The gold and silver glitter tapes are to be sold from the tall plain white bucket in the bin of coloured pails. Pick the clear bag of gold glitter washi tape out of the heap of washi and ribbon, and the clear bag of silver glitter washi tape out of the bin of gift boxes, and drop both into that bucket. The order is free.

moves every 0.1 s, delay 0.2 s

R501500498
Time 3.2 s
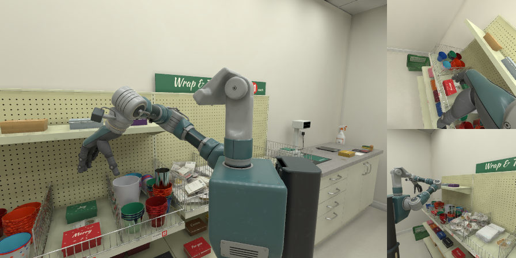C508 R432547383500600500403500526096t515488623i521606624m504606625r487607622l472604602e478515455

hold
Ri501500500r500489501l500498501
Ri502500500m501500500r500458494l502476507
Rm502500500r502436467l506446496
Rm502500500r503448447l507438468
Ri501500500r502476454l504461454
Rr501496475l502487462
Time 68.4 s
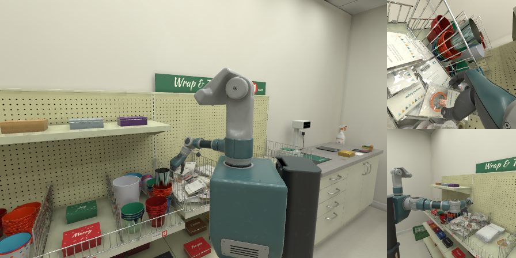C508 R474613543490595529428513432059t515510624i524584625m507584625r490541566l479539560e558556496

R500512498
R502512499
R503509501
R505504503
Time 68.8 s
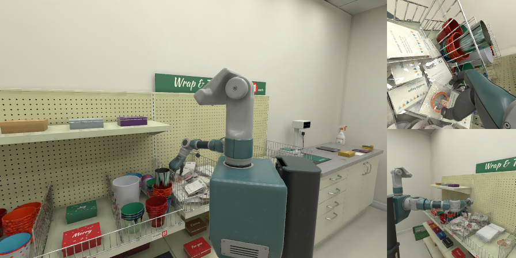C508 R474618543490595529436517425060t515509624i524584625m507585625r490541566l479539560e554556497

R506500504
R506498504
R506498504
R506498504
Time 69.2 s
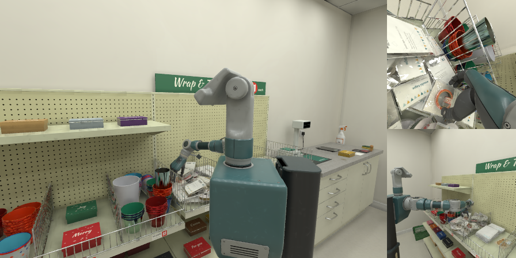C508 R476619544490595529436517425060t515509624i524584625m507585625r490541566l479539560e554556497

R506497504
R501497501
R496497498
R490498498
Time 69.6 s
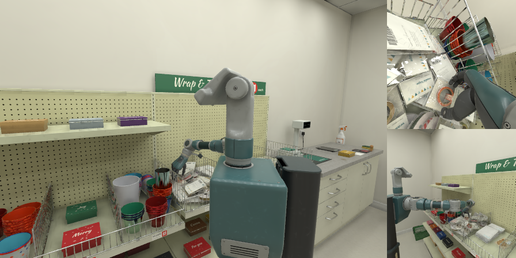C508 R478619547490595529436517425060t515509624i524584625m507585625r490541566l479539560e554556497

R487498502
R486498505
R487497506
R493498503
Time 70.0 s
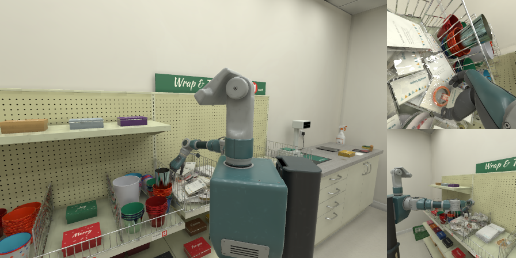C508 R473618547490595529436517425060t515509624i524584625m507585625r490541566l479539560e550556498

hold
hold
R501499498
hold
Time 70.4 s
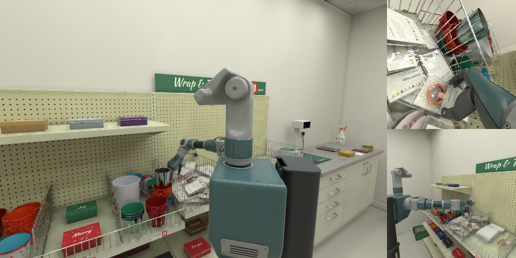C508 R470618549490595529436517425060t515509624i524584625m507585625r490541566l479539560e545556498

hold
hold
hold
hold
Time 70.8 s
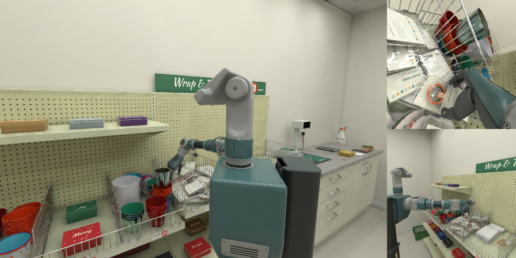C508 R470618549490595529436517425060t515509624i524584625m507585625r490541566l479539560e545556498

hold
hold
hold
hold
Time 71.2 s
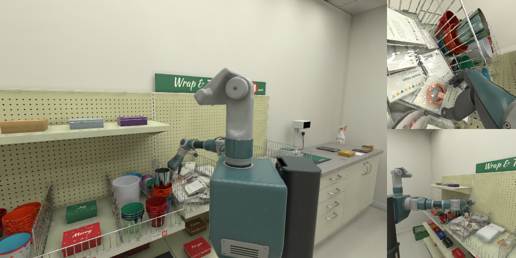C508 R470618549490595529436517425060t515509624i524584625m507585625r490541566l479539560e545556498

hold
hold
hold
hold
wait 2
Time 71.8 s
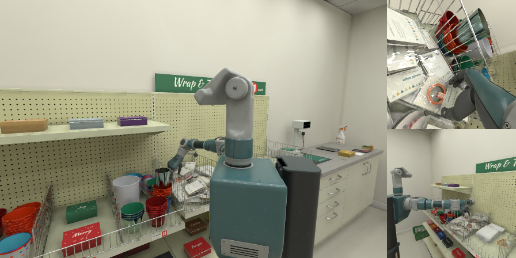C508 R470618549490595529436517425060t515509624i524584625m507585625r490541566l479539560e545556498

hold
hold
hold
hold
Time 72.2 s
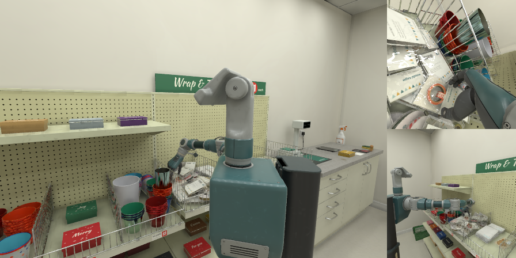C508 R470618549490595529436517425060t515509624i524584625m507585625r490541566l479539560e545556498

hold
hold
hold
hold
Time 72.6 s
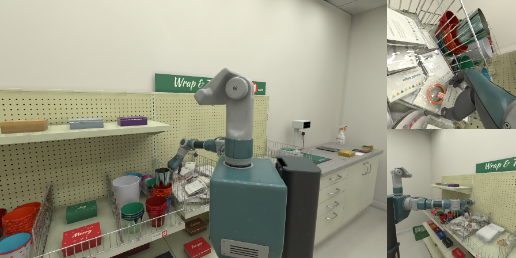C508 R470618549490595529436517425060t515509624i524584625m507585625r490541566l479539560e545556498

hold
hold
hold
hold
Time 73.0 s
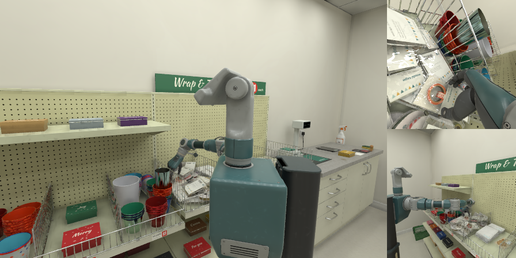C508 R470618549490595529436517425060t515509624i524584625m507585625r490541566l479539560e545556498

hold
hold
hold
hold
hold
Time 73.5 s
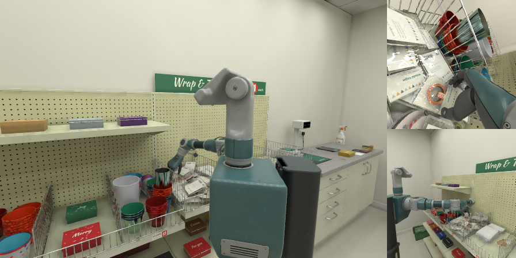C508 R470618549490595529436517425060t515509624i524584625m507585625r490541566l479539560e545556498

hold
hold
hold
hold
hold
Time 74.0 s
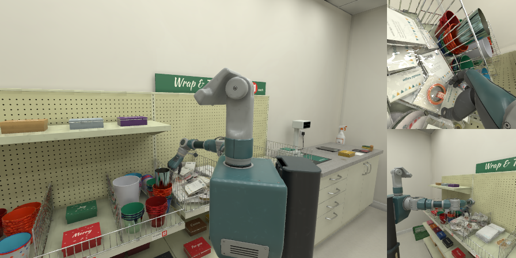C508 R470618549490595529436517425060t515509624i524584625m507585625r490541566l479539560e545556498

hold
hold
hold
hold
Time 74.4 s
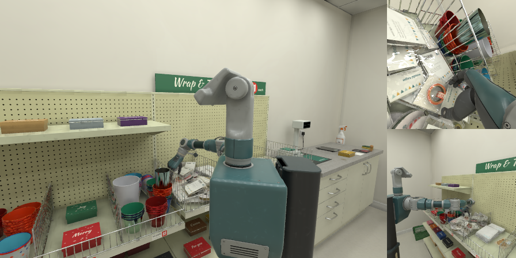C508 R470618549490595529436517425060t515509624i524584625m507585625r490541566l479539560e545556498

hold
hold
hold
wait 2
R504500492500498500500
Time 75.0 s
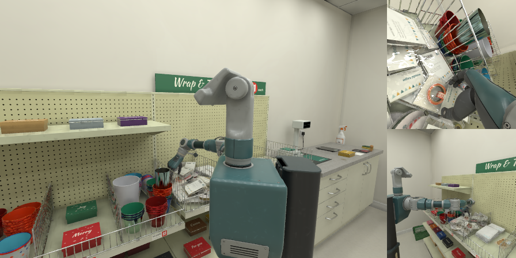C508 R470618549490595529436517425060t515509624i524584625m507585625r490541566l479539560e545556498

R507501485500496500500
R511503484500496500500
R512504488500497500500
R511504493500497500500
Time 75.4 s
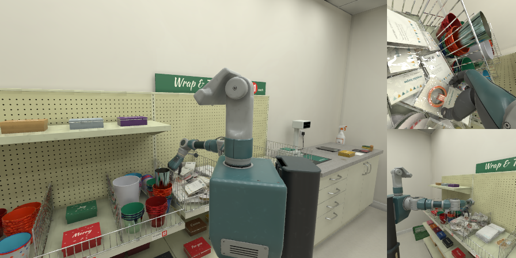C508 R471619547490595529438517423060t515509624i524584625m507585625r490541566l479539560e548556498

R509503498
R509501502
R509500504
R508499505
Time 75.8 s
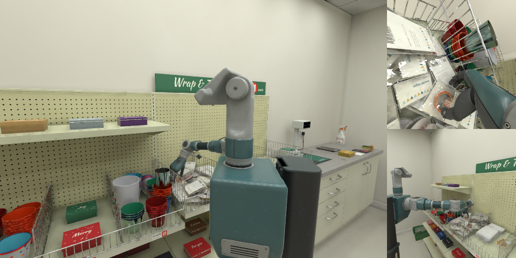C508 R475620544488595529442517421060t515509624i524584625m507585625r490541566l479539560e552556497

R508498505
R508498505
R507498503
R500498499
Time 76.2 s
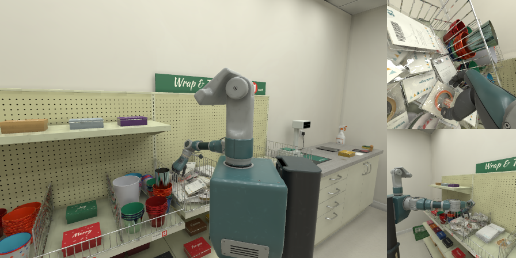C508 R478621546489595529441517421060t515509624i524584625m507585625r490541566l479539560e553556497

R493496495500502500500
R488495496500503500500m500499500
R486494499500503500500
R484495502501504500500
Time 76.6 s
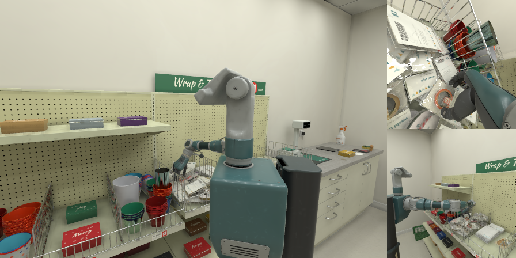C508 R478620547489595528441517421060t515509624i524584625m507585625r490541566l479539560e552556497

R484495504501504500500
R490496503e486497502
Re492497501
hold
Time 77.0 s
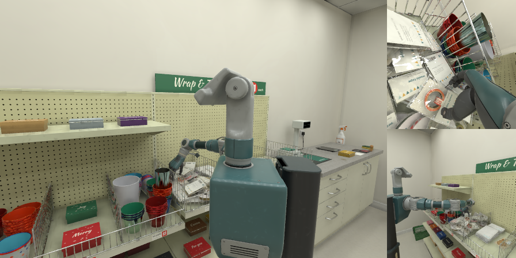C508 R472618548490595530437517424060t515509624i524584625m507585625r490541566l479539560e547556498

hold
R501499498
hold
hold
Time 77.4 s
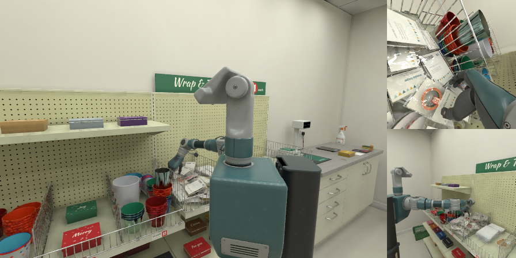C508 R471618549491595530436517425060t515509624i524584625m507585625r490541566l479539560e546555498

hold
hold
hold
hold
hold
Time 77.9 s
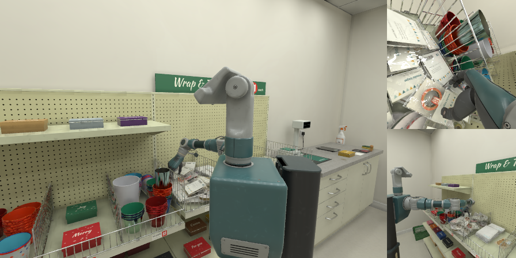C508 R471618549491595530436517425060t515509624i524584625m507585625r490541566l479539560e546555498

hold
hold
R497500501500499500500
R494501503501497499500t500502500i500499500m500499500
R492503503502496498500t500501500
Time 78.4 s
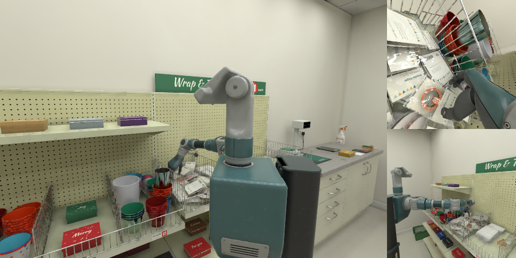C508 R471618549491595530436517425060t515509624i524584625m507585625r490541566l479539560e546555498

R493504503502497498500
R494504502502497499500
R495503502502497499500
R497502500
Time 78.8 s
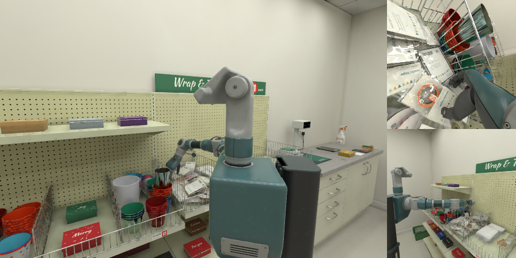C508 R468620551491595531440520422058t515510624i524583625m507584625r490541566l479539560e540556498

R500500499
R503500501501500499500
R505499504502500499500
R506499506502500499500
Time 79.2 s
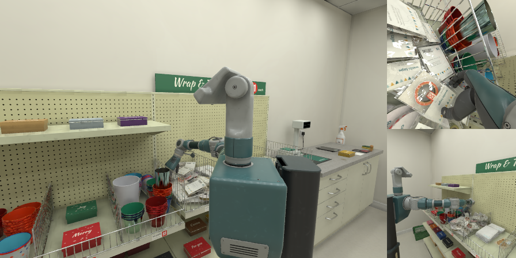C508 R466621552491594532442522421058t515510624i524583625m507584625r490541566l479539560e536556498

R507498505502501499500
R507497504504501499500t500506500i500497500m500497500r500500499l500500499
R507495502505501499500t500502500i500498500m500498500l500499500
R506493500506500498500t500505500i500497500m500497500l501500500
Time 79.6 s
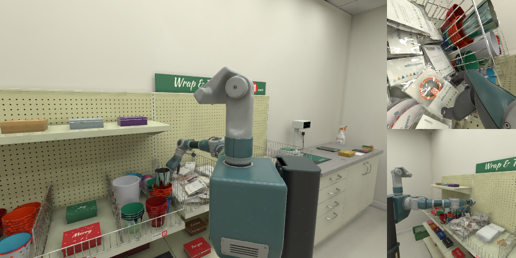C508 R469621555493594535442525422058t515510624i524583625m507584625r490541566l479539560e536556498

R504492498507500498500t501516498i500491499m500491498r500500498l500500498
R504492497508501498500t500504500i500495500m500495500r500500501l500501500
R504492496508501498500t500508499i500495500m500495499r500500499l500500499
R504492496507501498500t500497501m500500501r500500501l500500501
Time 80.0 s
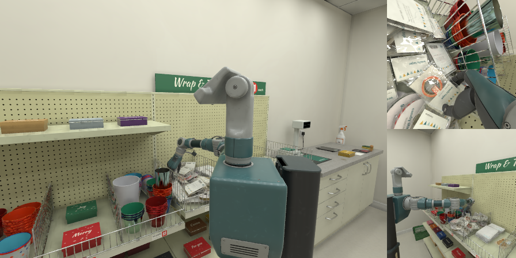C508 R470618556496590543443533425041t515521624i524577625m506577624r490541565l479539558e540555498

R503493496507500497500t500503500i500498500m500498500
R503493497507500497500t501514497i499492499m500493499r500500499l500500499
R503493497508500498500t500503500i500496500m500496500r500500501l501500501
R504494497507500499500i500496501m500496501
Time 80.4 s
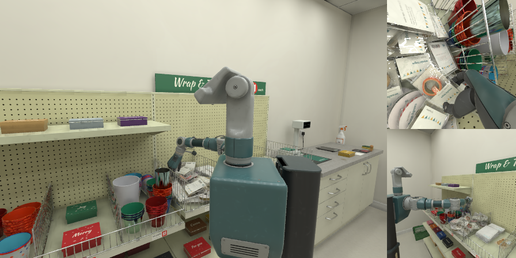C508 R472615555499585552444543429037t515522624i524574625m506575625r490540566l478539559e546555498

R504495497506500499500t500499500i500499500m500499500r500500501l500500501
R503496498505501498500t501514496i499493498m500493498r500500498l500500498
R502498498504501498500t500501501i500497500m500496500r500499500l500500499
Rt500506499i500495499m500496499r500500499
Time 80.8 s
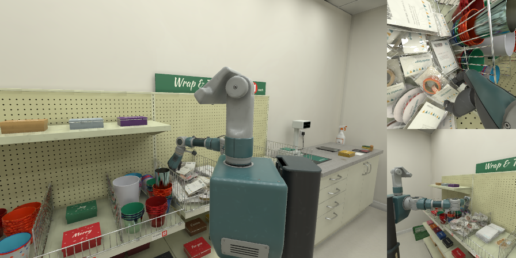C508 R473613555501580560444550434027t515527623i523569625m506570625r490540566l479539560e550555498

R501499498501500499500t499493502i501502501m500501501r500500501l500500501
Ri501500501m500501501
hold
hold
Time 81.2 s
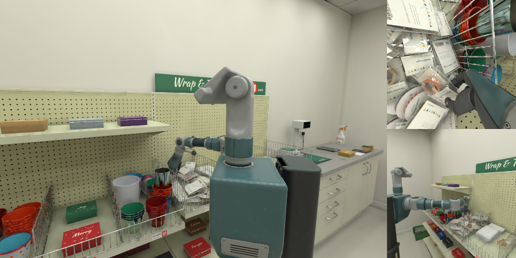C508 R473613555503578562445553436019t515531623i523566625m506566624r490540565l479539559e551555498

Rt500499501
hold
hold
hold
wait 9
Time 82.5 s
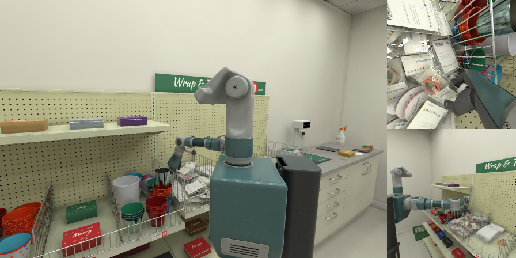C508 R473613555503578562445553436024t515527625i524566626m506567625r490540566l478539559e550554498

hold
hold
hold
hold
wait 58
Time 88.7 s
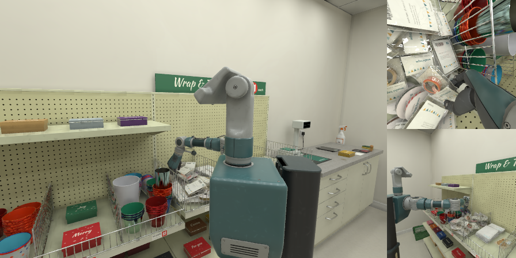C508 R473613555503578562445553436024t515527625i524566626m506567625r490540566l478539559e550554498

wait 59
R500499498t500501500i500499500m500498500
R500500497t500503500i500498500m500497500
Rt501505499i499496499m500498499r500500499
R500500497t500503500m500498500r500500501
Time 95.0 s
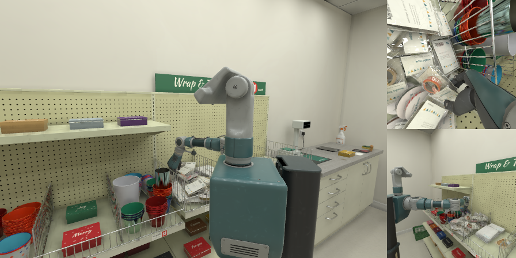C508 R473613555503578562445553436023t515528625i524566626m506566625r490540566l478539559e550554498

R500500497t500503499i500497499r499500500
R500500497t500502500m500498500r500500498l501500499
R500500497t500499500i500501500m500499500r500501500l501500500
Rt500502499i499500500m500499499r500500499l500500499
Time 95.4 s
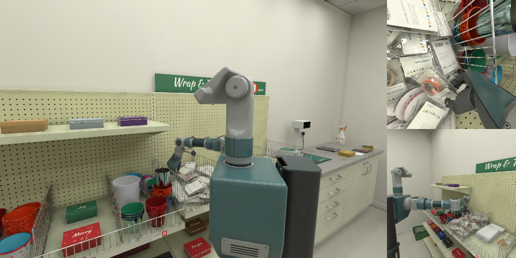C508 R472613555503578562445553436015t515532624i524562625m506564625r490540566l478539559e550555498

R500500497t500501500i500499500m500498500r500500501l500500501
R500500497i501500500m500499500
R499500497t500502500i501500500r500500499l500500499
Rt500502500i500497500m500496500r500500501l500500501
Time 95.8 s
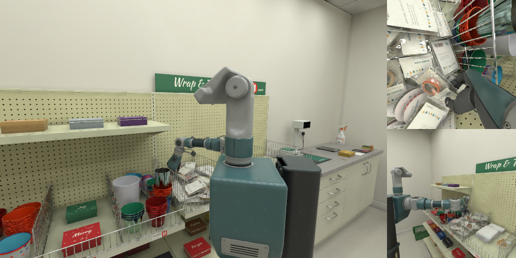C508 R472614554503578562445553436013t515533624i523561625m506562625r490540565l479539559e550555498

Ri499499500m500499500r500500499l501500500
Rm500499500r500500499l501500499
Rt500503500i500497500m500497500r500500501l501500500
R501499498m500496500r500500501l500500501
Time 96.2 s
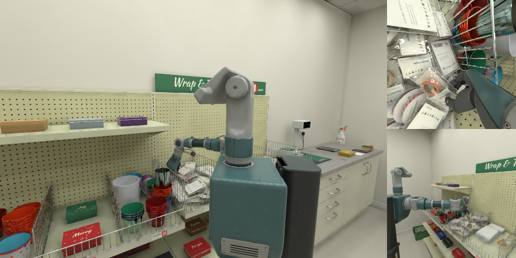C508 R472614554503578562445553436010t515535624i523560625m506560625r490540565l479539559e550555498

Ri500496500
Ri500499499
Rt500504499i500499499m500499499r500500498l500500498
Rr500500497
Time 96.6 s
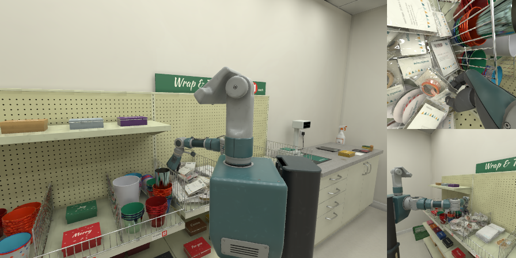C508 R472614554503578562445553436006t515536624i524558625m506556625r490540566l479539560e550555498

Rl500500497
Rr500501498
Rr500501498l500501498
hold
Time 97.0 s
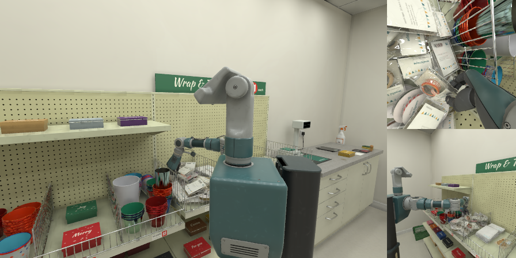C508 R472614554503578562445553436004t515538624i524558625m506556624r490540563l479539557e550555498

hold
hold
hold
hold
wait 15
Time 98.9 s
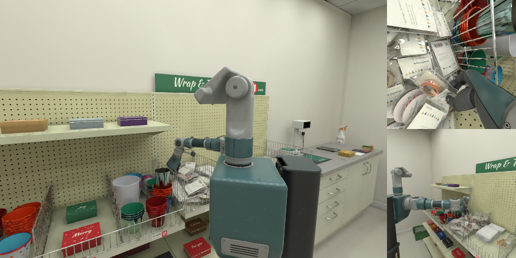C508 R472614554503578562445553436003t515539624i524558625m506556624r490541562l478540556e550555498

hold
hold
hold
hold
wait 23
